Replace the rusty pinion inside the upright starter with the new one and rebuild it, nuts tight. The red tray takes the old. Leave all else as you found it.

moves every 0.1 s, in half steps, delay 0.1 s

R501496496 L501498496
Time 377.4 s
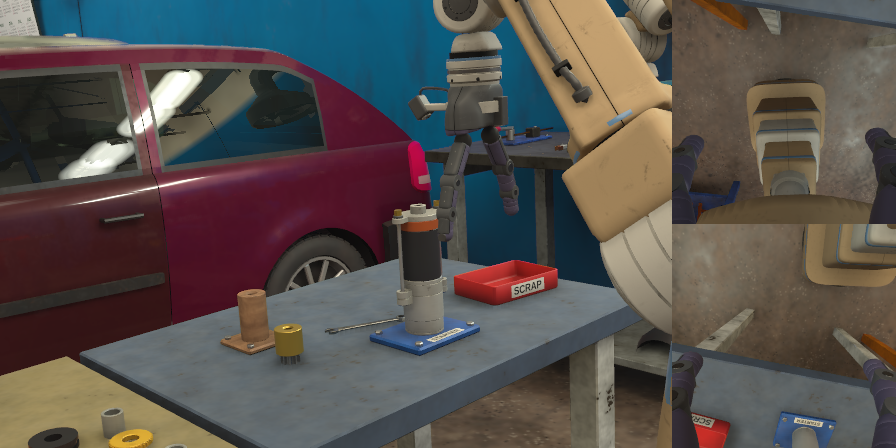C511 R604560546500600500437500423126t500426646i500574647e658482537 L538546482500600500564500577126t500575646i500426647e539479425

R501492496 L501494496
R501484496e496478492 L501484496e505484498
R499470496e496458486 L499470496e504466495
R499456496e496446486 L500456494e506454494
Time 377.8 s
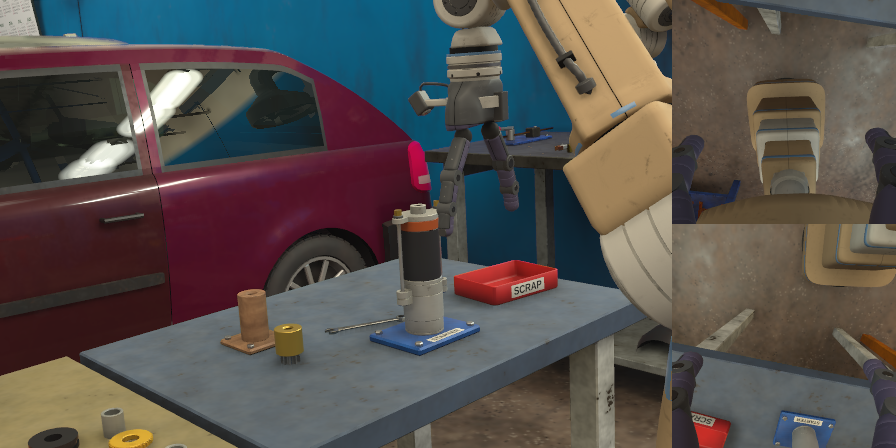C511 R604556546500600500437500423126t500426646i500574647e659477535 L538543482500600500564500577126t500575646i500426647e540475424

R501446496e496444486 L499448496e512452496
R501442498e497442484 L501444496e517450495
R501450498e495450490 L501450496e510456497
R501456498e496454494 L501456496e504460499
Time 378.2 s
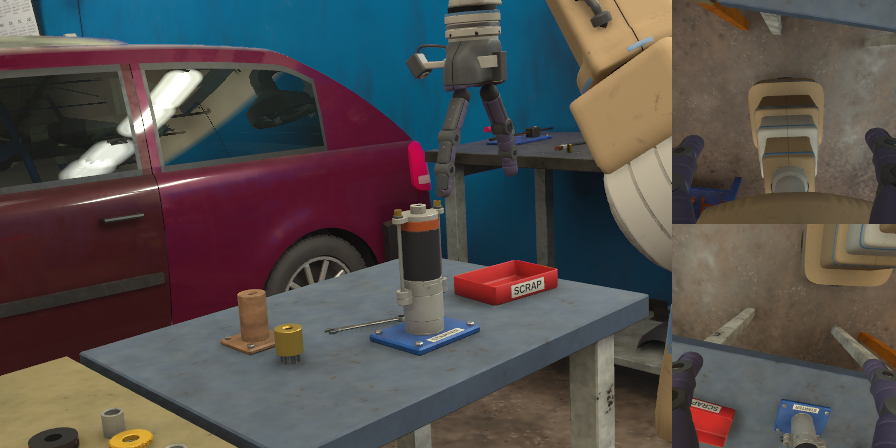C511 R604545546500600500436500423126t500426646i500574647e658465531 L538532482500600500564500577126t500575646i500426647e542464422

R499456497e497454497 L501458498e502460501
R499456496e497454497 L499458496e503458499
R501454496e498454495 L499456496e505456498
R501456496e497456497 L501458496e504460499
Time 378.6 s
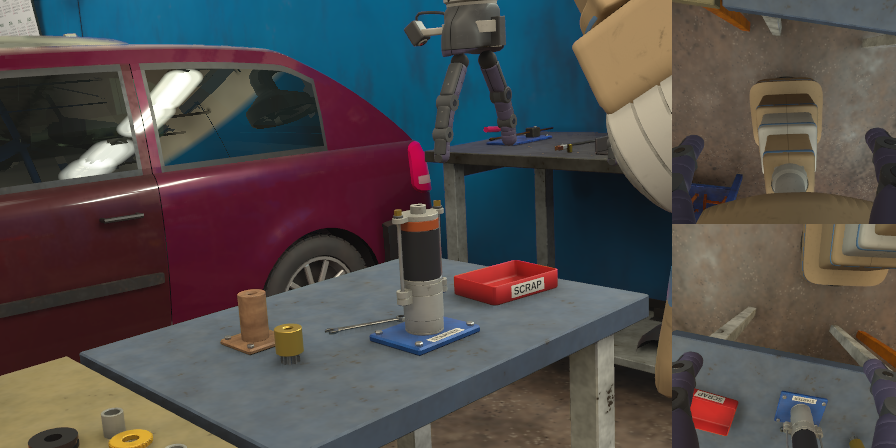C511 R604536546500600500436500423126t500426646i500574647e658455530 L538523482500600500563500577126t500575646i500426647e543454422

R499458496e495456496 L501458496e502460501
R499458497e495456496 L499458496e502460501
R501458498e495456496 L499460497e503460499
R501462496e496458499 L499464496e500460500
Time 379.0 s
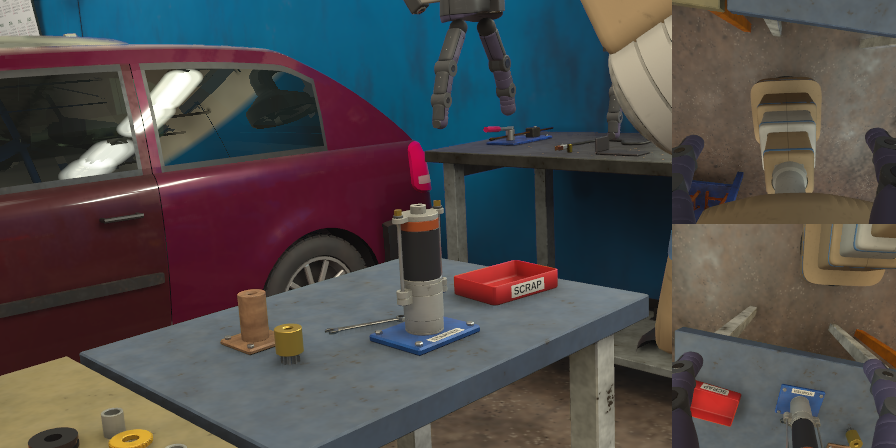C511 R604527546500600500437500423126t500426646i500574647e658445529 L538514482500600500564500577126t500575646i500426647e543445421

R501472496e495464502 L501472496e496464501
R499484496e495478502 L501484496e497478501
hold
hold
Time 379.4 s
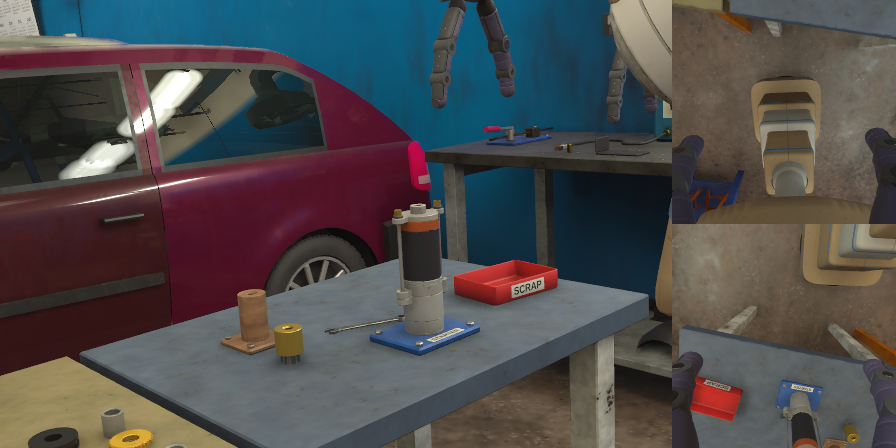C511 R604524546500600500436500423126t500426646i500574647e657440529 L538511482500600500564500577126t500575646i500426647e543440420

hold
hold
hold
R503496499
R508494503501502503500
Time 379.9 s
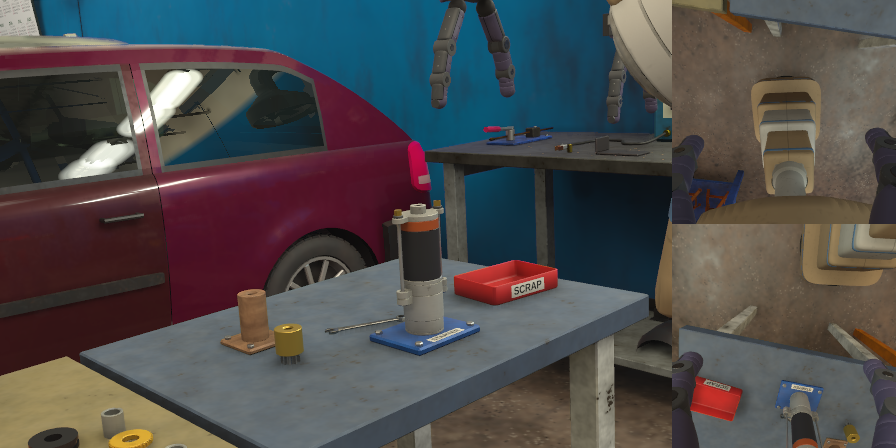C511 R604524546500600500436500423126t500426646i500574647e658440529 L538511482500600500564500577126t500575646i500426647e543440420

R514492509501506504500
R522490516501508504500
R529488521502510507500e532506494
R536488525500514511500e545510493
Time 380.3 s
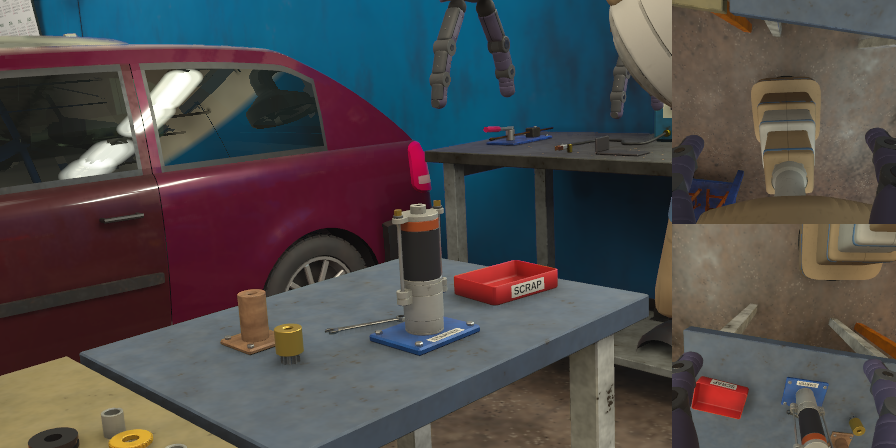C511 R609523550496600500432497426126t500426646i500574647e664441529 L538511482500600500564500577126t500575646i500426647e543440420

R541490527500516513500e554516496
R547494529499516515500e558524497
R551500529497516516500e565532498
R550508526496516518500e566542498
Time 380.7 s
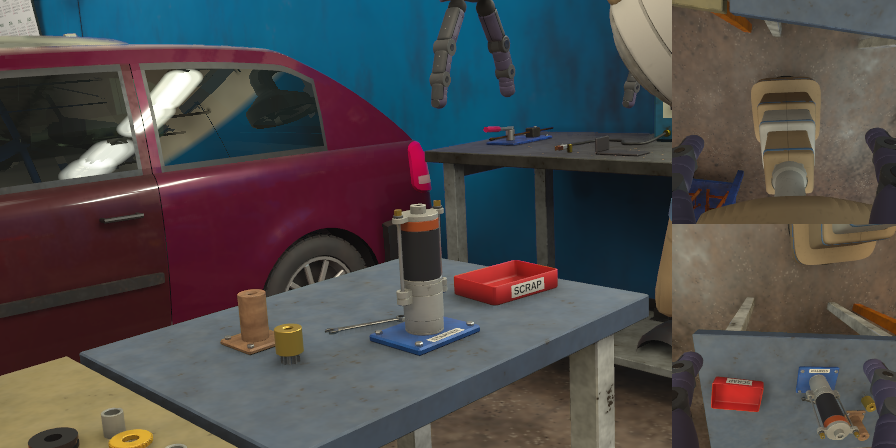C511 R618522556484599499425488435126t500426646i500574647e678447528 L538511482500600500564500577126t500575646i500426647e543440420

R548516521495514520500e566550500
R543524515493512521500
R535534510490508522500
R522544504488504521500e548578515
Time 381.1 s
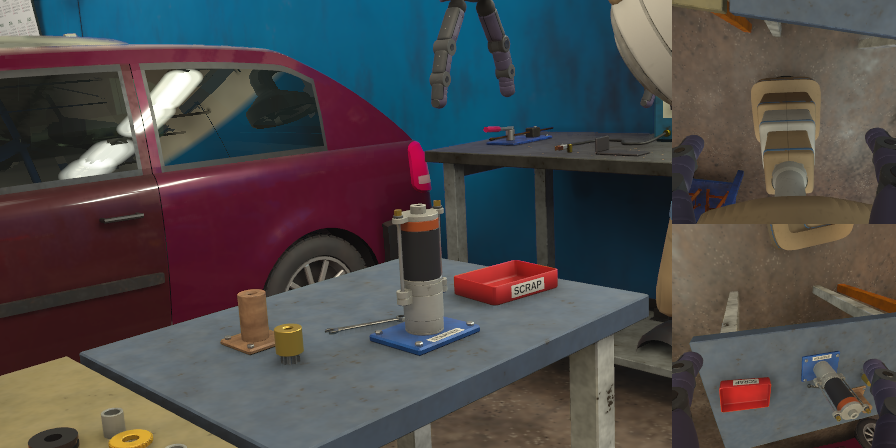C511 R627529561466594494424469444126t500426646i500574647e692460528 L538511482500600500564500577126t500575646i500426647e542440420

R508552496486500521500e537586522
R494556487486494521500e523588525
R478560479487488519500e511586529
R463558474490480516500e493582538
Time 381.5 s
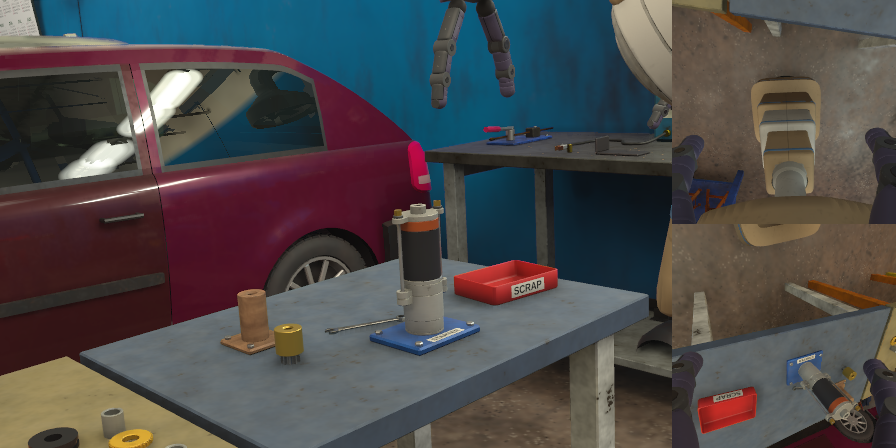C511 R624542558453586482433452443126t500426646i500574647e698478532 L538511482500600500564500577126t500575646i500426647e542440420

R450554467491474514500e478582545
R443546465494470511500e464568547
R439540463497466508500e453554549
R439532463502462505500e443542548
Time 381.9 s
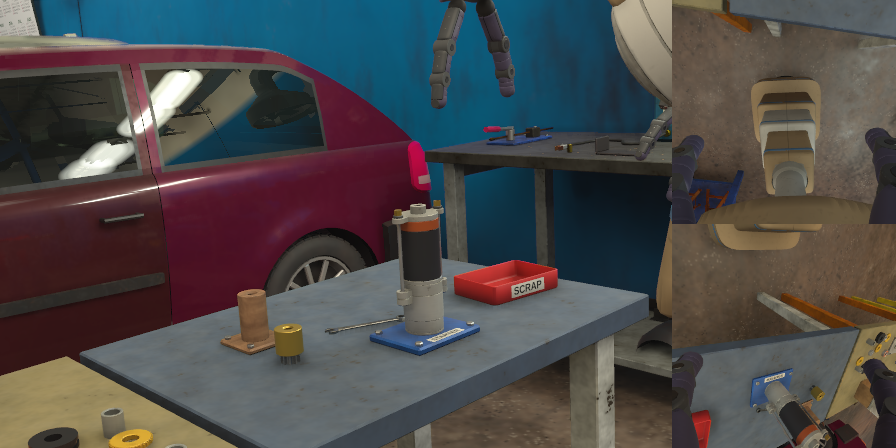C511 R613551552452582469450445433126t500426646i500574647e691493542 L538511482500600500564500577126t500575646i500426647e543440420

R443526465508460503500e437534546
R449518471511460500500e431510544 Le500500506
R458510481517460495500e432490535
R465504490522458491500e426472535
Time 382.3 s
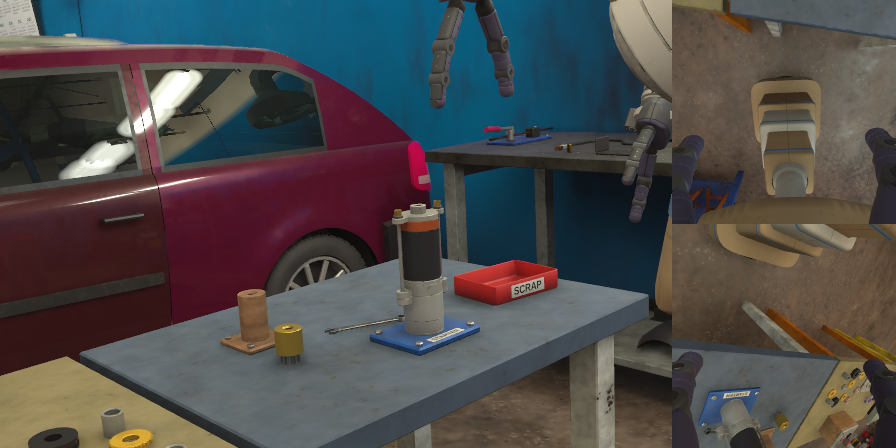C511 R602557546464585462474452416126t500426646i500574647e678497551 L538511482500600500564500577126t500575646i500426647e542440420

R475498499526460488500e428462530
R484492509528466487500e434456519
R494488517526472486500e449452512
R501484526528474487500e452446504
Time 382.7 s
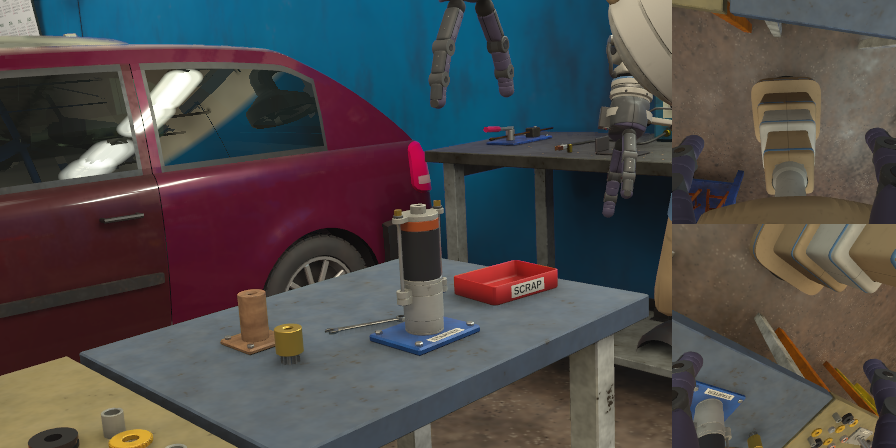C511 R599556549479593471491469405126t500426646i500574647e665487555 L538511482500600500564500577126t500575646i500426647e542440420

R508478531528478487500e460446499
R510474531526484486500e465450496
R512474532524486485500e470454494
R515474531522488487500e476456491
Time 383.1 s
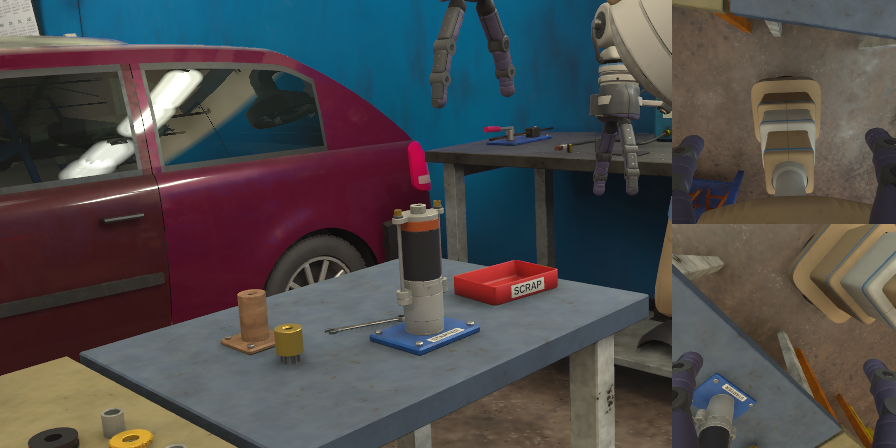C511 R601552557492599488503488401126t500426646i500574647e658477554 L538511482500600500564500577126t500575646i500426647e543440420

R513474528519492490500e482462490
R512478521513496492500e484472492
R512482515511496493500e489480494
R507486509508498496500e493486495
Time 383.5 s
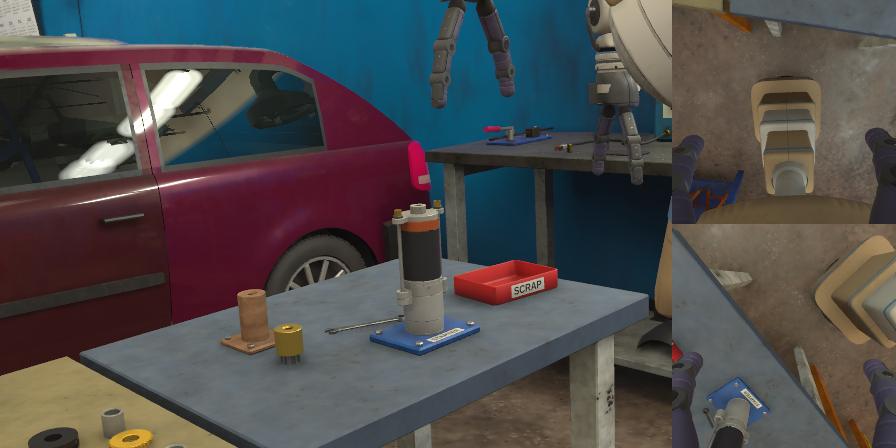C511 R604548563499600498507498400126t500426646i500574647e656470552 L538510482500600500564500577126t500575646i500426647e543440420

R504492501505498498500
hold
hold
hold
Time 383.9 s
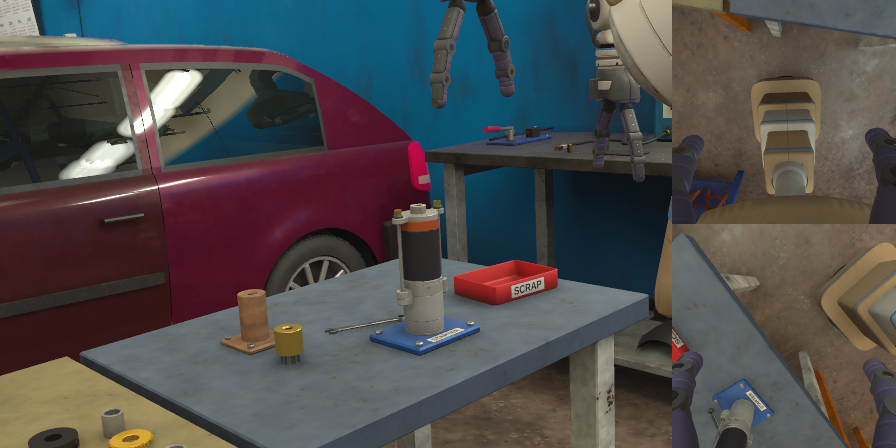C511 R605547564500600500508500400126t500426646i500574647e655469552 L538511482500600500564500577126t500575646i500426647e543440420

hold
R502496494
R501494492
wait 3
B501499500
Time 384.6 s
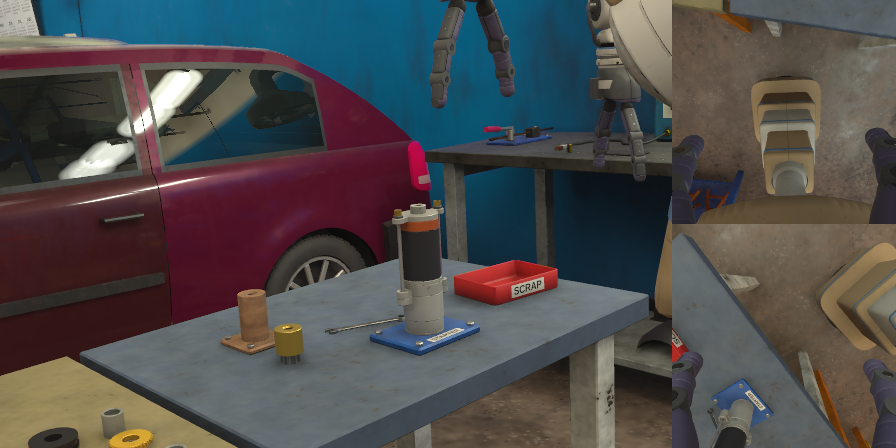C511 R605547563500600500508500400126t500426646i500574647e656469552 L538511482500600500564500577126t500575646i500426647e543440420

B505496503
B511492506
B518487509
B524482512
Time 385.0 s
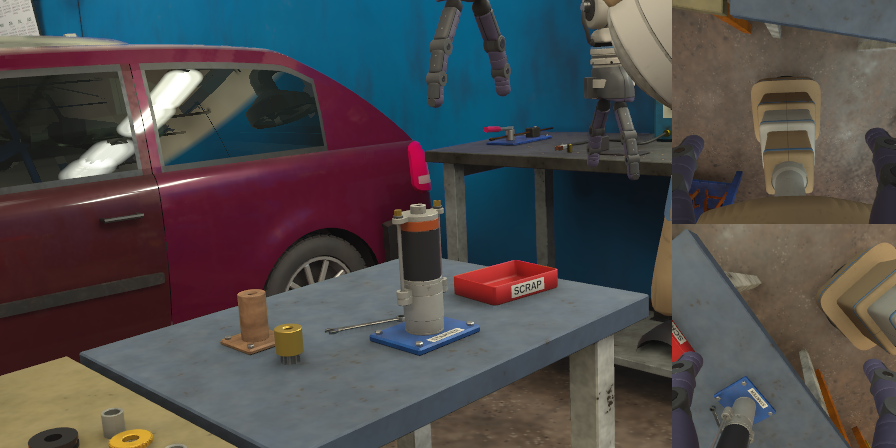C511 R601547568500600500509500400126t500426646i500574647e652469558 L536510486500600500562500578126t500575646i500426647e542440425

B529478516
B534475518
B539472520
B542470522
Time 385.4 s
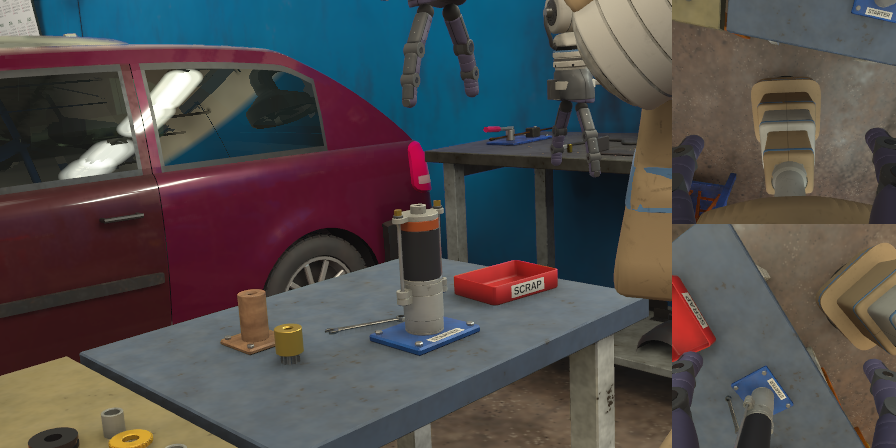C511 R587547588500600500515500401126t500426646i500574647e641469578 L527511502500600500557500582126t500575646i500426647e537440439

B544469523
B546467524
B545467524
B545467523
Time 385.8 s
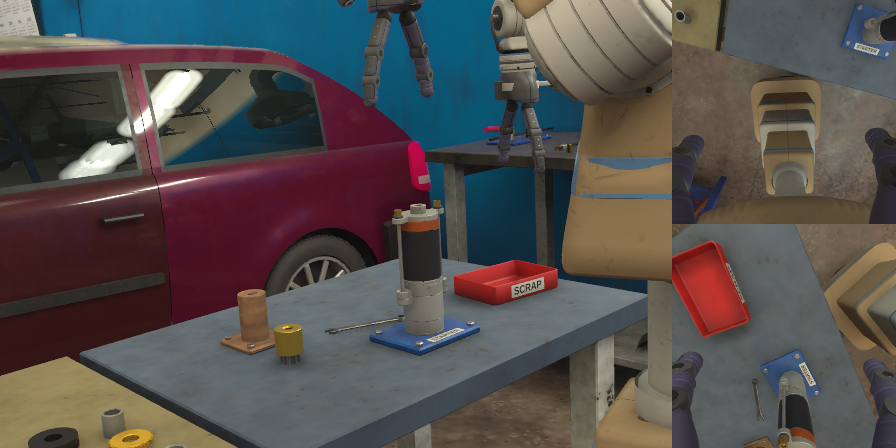C511 R572547607500600500522500402126t500426646i500574647e624469603 L517511517500600500552500585126t500575646i500426647e530440457

B543469522
B540471521
B537473520
B531477516
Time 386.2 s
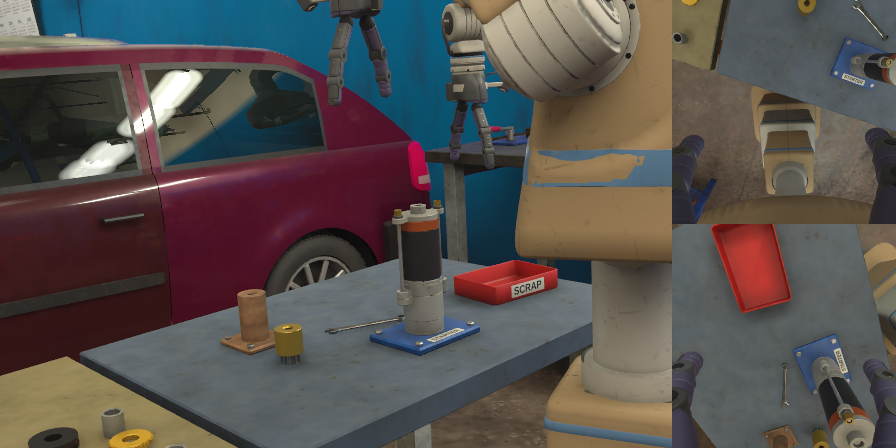C511 R555547625500600500528500404126t500426646i500574647e607469624 L506511532500600500547500588126t500575646i500426647e523440472

B527480514
B521484511
B514490507
B507495504
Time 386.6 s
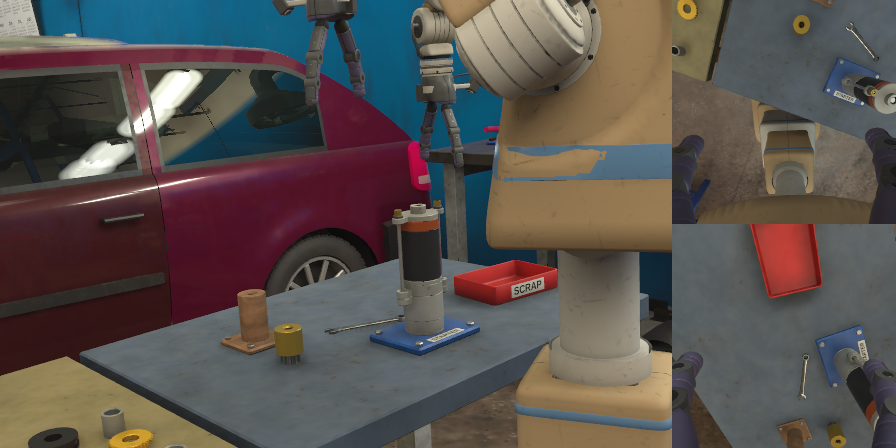C511 R545547635500600500531500405126t500426646i500574647e598469635 L499511541500600500544500590126t500575646i500426647e518440480

hold
hold
hold
hold
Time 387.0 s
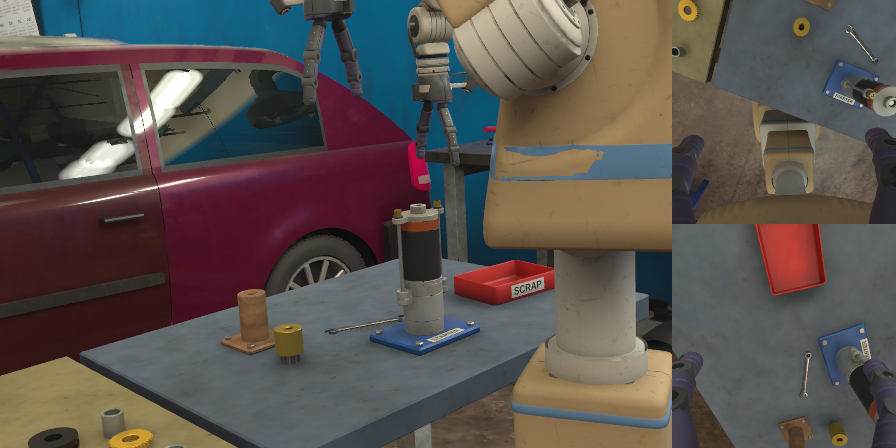C511 R545547634500600500531500405126t500426646i500574647e597469636 L499510540500600500543500590126t500575646i500426647e518440481

hold
hold
hold
hold
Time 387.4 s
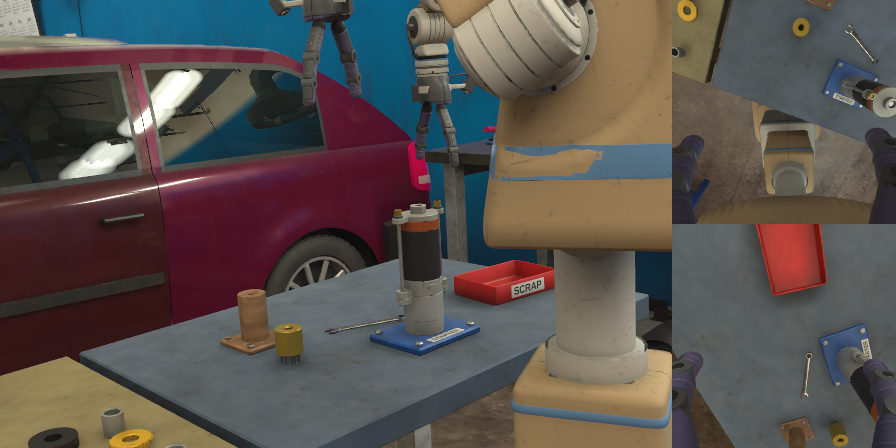C511 R545547635500600500531500405126t500426646i500574647e597469636 L499511540500600500543500590126t500575646i500426647e518440481

hold
hold
hold
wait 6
R496510492t500512500i500488500e490498499 L498498482
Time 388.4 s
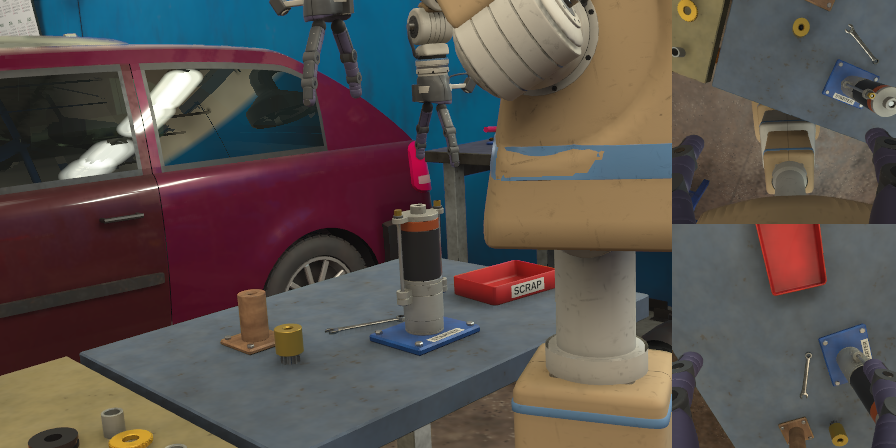C511 R545547635500600500531500405126t500426646i500574647e597469636 L499511540500600500543500590126t500575646i500426647e518440481

R488526485e482498498 L494498464
R479550476t500511499i500489499e468508499 L487498442
R471568468t500507499i500490499e456528504 L482498426
R466580465t500506500i500489500 L482498419
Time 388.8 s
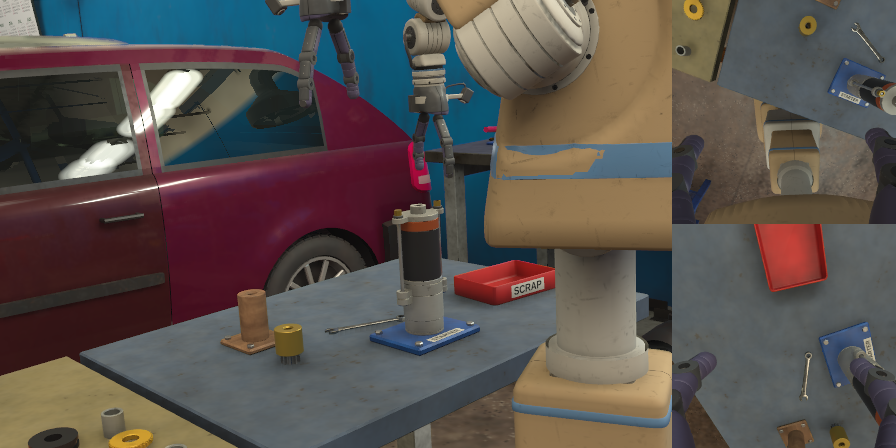C511 R540558631501600500531500405102t500440646i500559647e590471636 L496511530500600500544500590126t500575646i500426647e513436471

R464584464t500505500i500488500 L482498419
R464588464t500506500i500488498 L480498419
R464588464t500507500i500488494 L480498419
R464586464t500508500i500487488e441568492 L482498419
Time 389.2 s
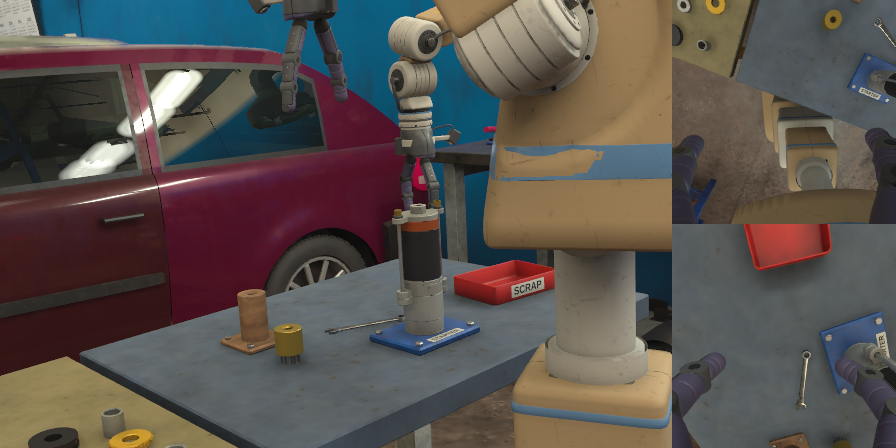C511 R533575624501600500531500405082t500446646i500545645e577480635 L492511515500600500543500590126t500575646i500426647e508434455

R464584464t500508500i500487486e446570489 L483498422e479504439
R465584466t500508496i500489490 L482498419e475510438
R468578470t500508493i500490495 L480498419e475514440
R475568474t500508490i500491499 L480498419
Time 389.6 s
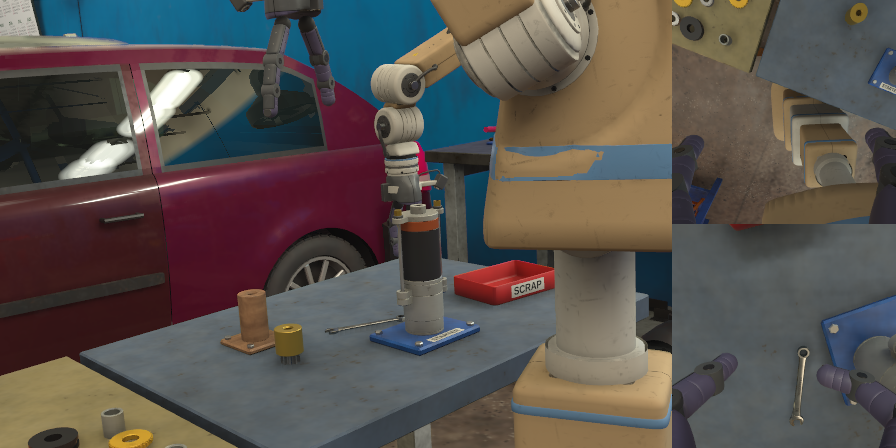C511 R526593618501600500531500405056t500457644i500529631e566494631 L488511498500600501543499590126t500575646i500426647e503435440

R480556480t500512488i500495500 L483498424
R486542486t500510491i500496500 L488498438
R491530490t500508495 L492498457
R496516494t500506498 L497498478
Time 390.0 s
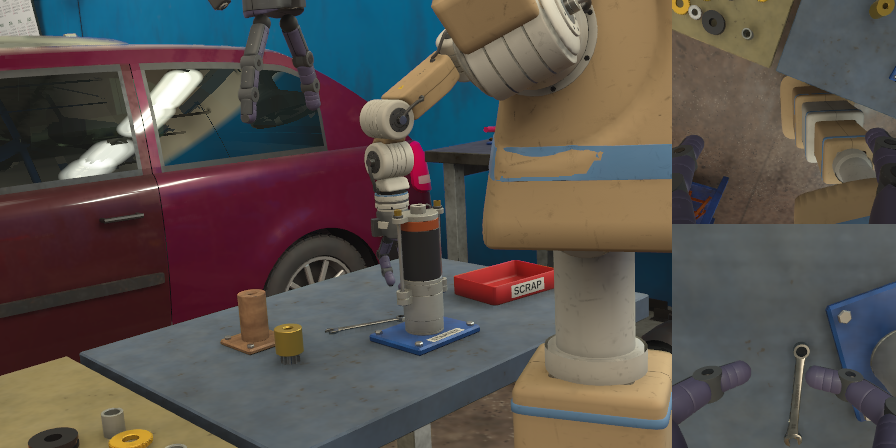C511 R521605614501600500531500405036t500470631i500522631e560501628 L484511484500600501544499590126t500575646i500426647e503437429

Rt500505500
Rt500505500
hold
hold
